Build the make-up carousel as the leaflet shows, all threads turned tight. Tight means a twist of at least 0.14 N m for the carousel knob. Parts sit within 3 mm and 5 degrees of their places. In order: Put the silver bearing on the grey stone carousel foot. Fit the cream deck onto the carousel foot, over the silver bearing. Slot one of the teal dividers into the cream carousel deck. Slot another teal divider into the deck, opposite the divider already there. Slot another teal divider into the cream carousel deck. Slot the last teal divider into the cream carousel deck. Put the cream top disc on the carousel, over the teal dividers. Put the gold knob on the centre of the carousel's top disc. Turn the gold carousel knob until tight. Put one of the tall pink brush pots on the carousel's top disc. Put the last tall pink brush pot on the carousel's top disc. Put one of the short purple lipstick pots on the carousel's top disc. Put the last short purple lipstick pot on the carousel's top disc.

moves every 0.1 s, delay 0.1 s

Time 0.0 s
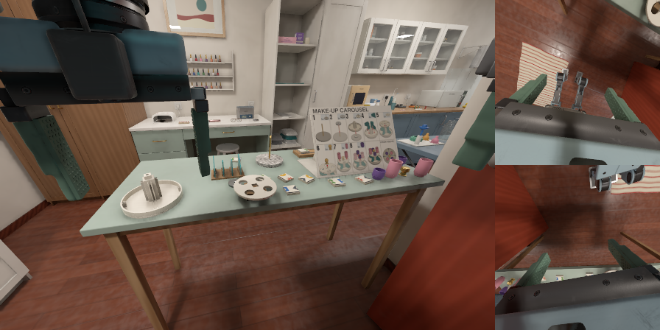C527 R568519296500600500407500463110e617486240 L468522289500600499593500537110e411497247

hold
R500498500 L500498500e500502503
R500492499e505498506 L501492499e501505508
R501484499e508493509 L501484499e502502511
R501479500e507487507 L501478499e503494508
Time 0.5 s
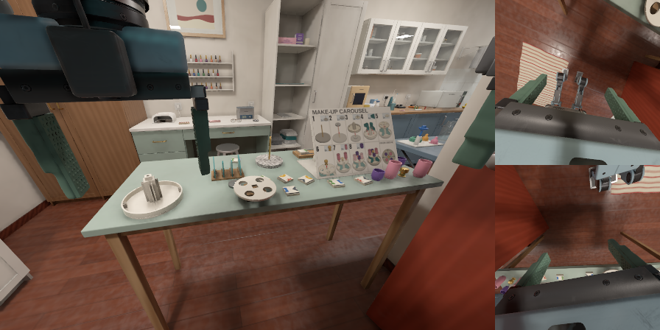C527 R568518296500600500407500463110e618487241 L468522289500600499593500536110e411500249

R500474499e503482505 L500473499e505485502
R499474499501500500500e502482504 L500475500e505480498
R500477500e502482503 L500478500e503479497
R500479500500500500500e501481502 L500479500e502479497
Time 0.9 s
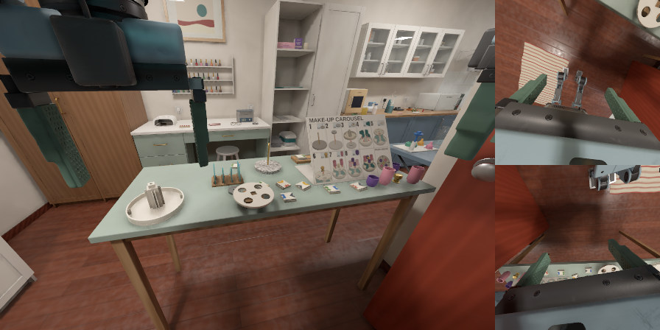C527 R567517298500600501407500463110e619490247 L467520291500600500593500536110e412504253

R500480501e501481502 L500480500e502480497
R500479501e501481502 L500479500e502479496
R500480500e501481502 L499479501e502479496
R500481500e501481502 L500480501e502480497
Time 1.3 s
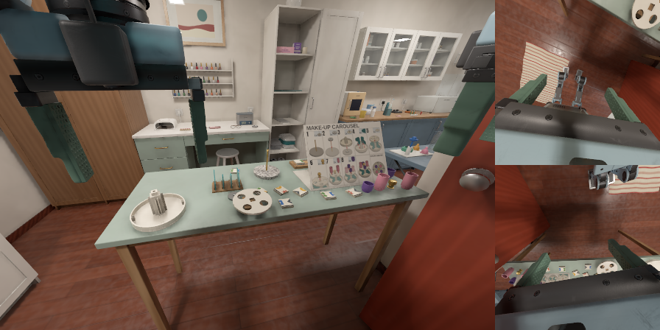C527 R567517300500600501407500463110e618491250 L466520293500600499593500536110e413504254

R500481501e501481502 L500481501e501480497
R499484501e502482503 L500485501e500482498
R499491501499500500500e502488504 L499492501e498488499
Re502496504
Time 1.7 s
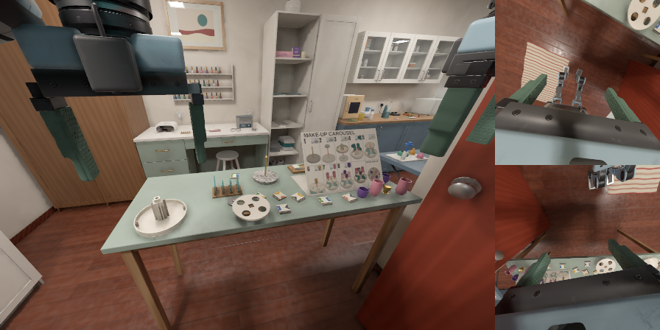C527 R565518303500600501407500463110e618492253 L466522296500600500593500536110e412504255

hold
hold
hold
hold
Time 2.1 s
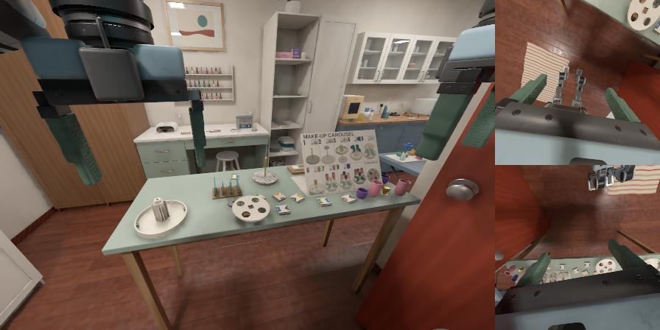C527 R565519303500600500407500463110e618492254 L465523297500600499593500536110e412504255

hold
R502501501500501500500
R505502501500502501500 L500500500
R508504501500503502500
R512506502500505503500
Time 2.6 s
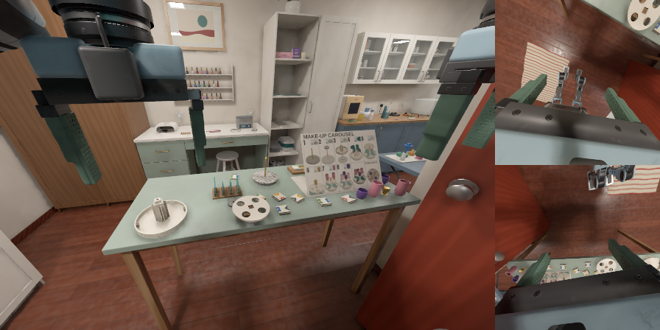C527 R566520304499600500407499464110e619493254 L465523296500600499593500536110e412504255

R515509502500506504500e513514496
R517512503499507505500e515517495
R518515503499508505500e516521496
R518518504498508506500e517524498
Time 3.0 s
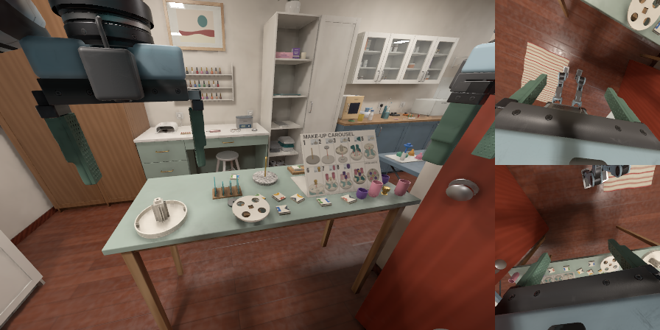C527 R572524304493600499404493472110e625499253 L465523296500600499593500536110e412504255

R517522504498508506500
R514525504497508507500
R511528505497507507500
R507530506496506507500e514536509
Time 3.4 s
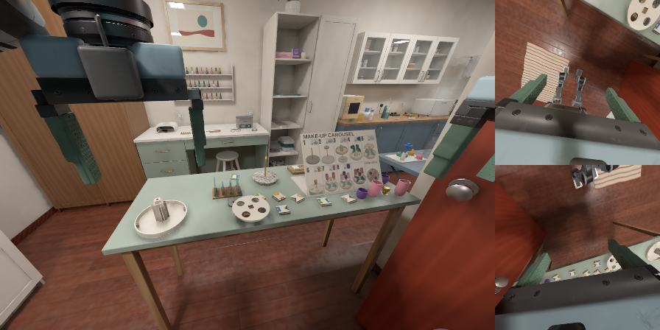C527 R579533306483599498403483485110e632511253 L465523296500600500593500536110e412504255

R501533507495505506500e512538513
R495534507495503506500e508538517
R488533507495502506500e505538520
R482532507496500505500e501536523
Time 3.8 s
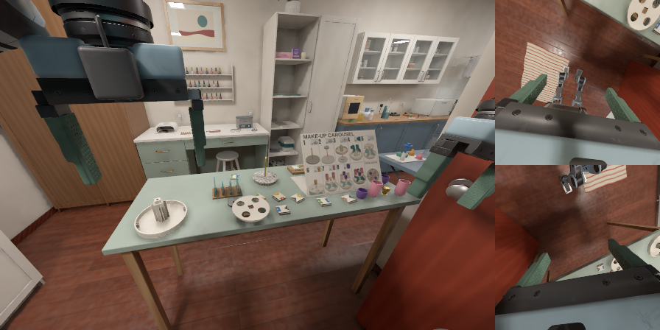C527 R580547309473596493404473493110e637527258 L465523296500600500593500536110e412504255

R476530507496499503500e497535528
R471528506496497502500e493531532
R466525505497495500500
R463521503499495499500e484521536
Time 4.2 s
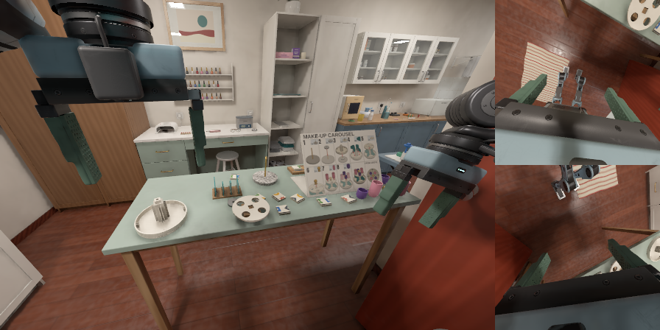C527 R570560312468594486406467494110e636542269 L465523296500600500593500536110e412504255

R462518501500494498500e482514534 Le500499500
R462515500501493497500e480508534
R462512498502493496500e475504535
R464509497503493495500e475498532
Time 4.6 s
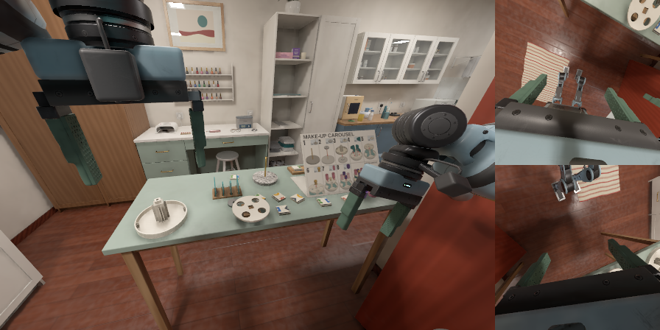C527 R554568312472595483406470485110e629549284 L465523296500600499593500536110e412504255

R467508495504493494500e475495529
R471507495505494493500e475490526
R474505495505495493500e476488523
R478503495505495494500e478488519
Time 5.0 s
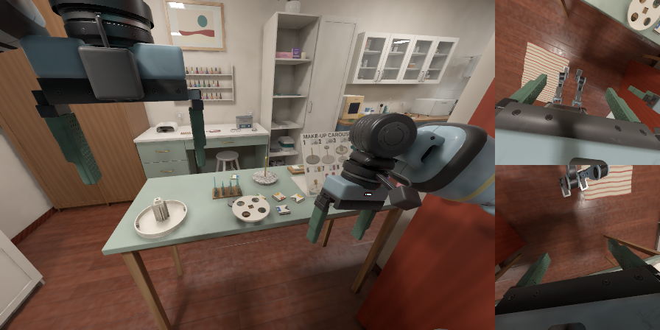C527 R540572311483598486405480474110e618547297 L465523296500600499593500536110e412504255

R482504495506495494500e480488516
R485503496506496494500e482487514
R487502497505497495500e484486510 Le500500500
R490501497505497495500e487487508
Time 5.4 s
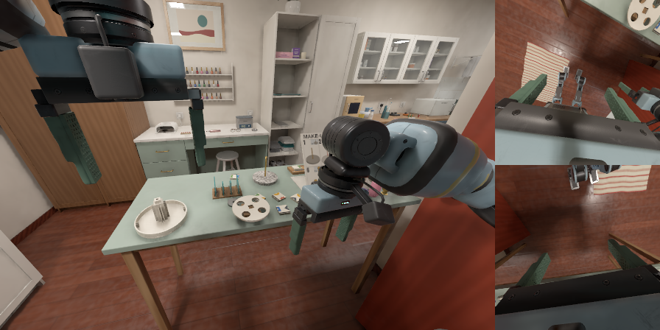C527 R532573309493600493406491467110e609541305 L465523296500600499593500536110e412504255

R494501498504498496500e490489505
R495501499503499497500e492492504
R497501499
hold
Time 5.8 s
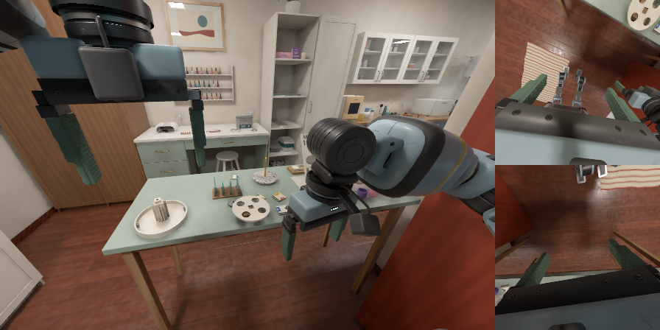C527 R528574308500600499407499464110e604537307 L465523296500600499593500536110e412504255

hold
R500500500500499500500
hold
hold
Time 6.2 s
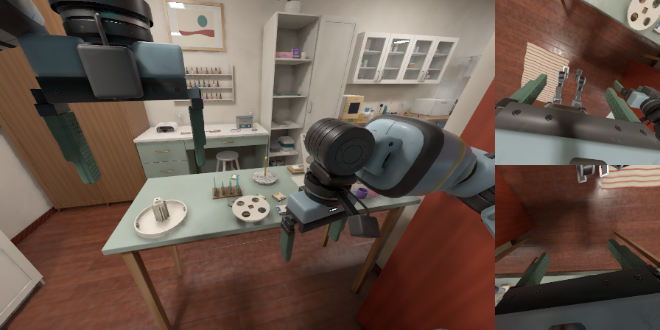C527 R528574308500600500407500463110e603536308 L465523296500600500593500536110e412504255

B502500499
B509501497
B519502494
B530503492
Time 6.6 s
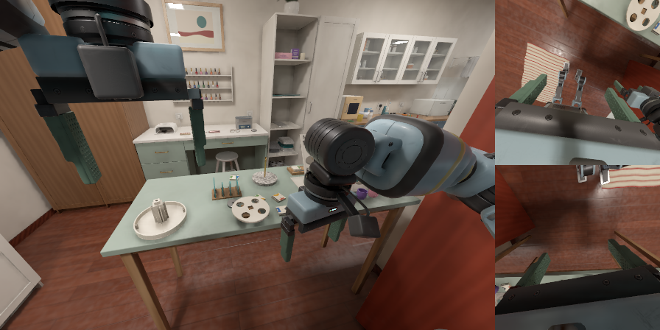C527 R528574308500600500407500463110e603536308 L465523296500600500593500536110e412504255

B540504489
B547505486
B554506483
B560506482
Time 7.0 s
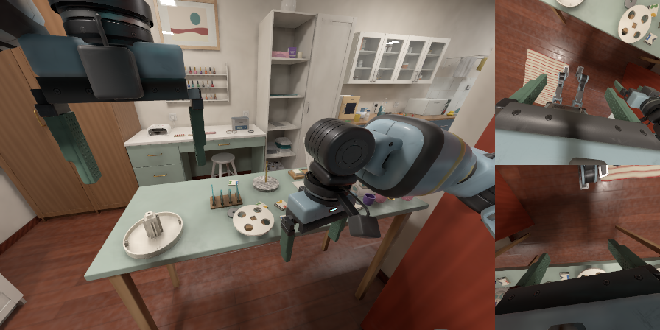C527 R528574308500600500407500463110e604536306 L465523296500600500593500536110e413504252

B564507481
B567507480
B568507480
B568506480
